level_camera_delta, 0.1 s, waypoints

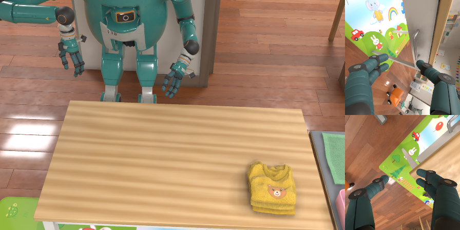R -396 1105 1457, 0 99 -13, 74 -9 -66, 59, tips 0 -39 145, 12 38 146, -12 38 147. L -2 1264 1516, -47 55 -69, -31 -84 -45, 60, tips 0 39 146, 12 -38 147, -12 -38 147. Base. Camera 1993, 1 68 73, 100 -2 0

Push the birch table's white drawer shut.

R500500500501500501501t500500500i500500500m500500500 L519504523499500500501t500500500i500499500m500499501 B500500500
